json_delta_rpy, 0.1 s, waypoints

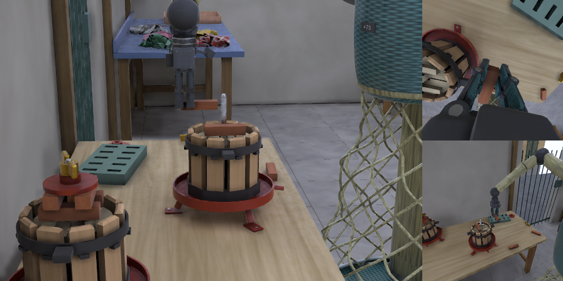R 745 -88 973, 0 0 -100, -42 -91 0, 25. Base. Camera 1421 1436 1363, -42 -86 -29, -90 44 0

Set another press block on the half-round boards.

{"arm": {"position": {"x": 4.4, "y": 32.8, "z": 14.9}, "rotation": {"roll": 0.0, "pitch": -0.1, "yaw": -1.2}, "grip": 0.00}, "base": {"forward": 0.2, "left": 0.0, "turn_left": 0.0}}
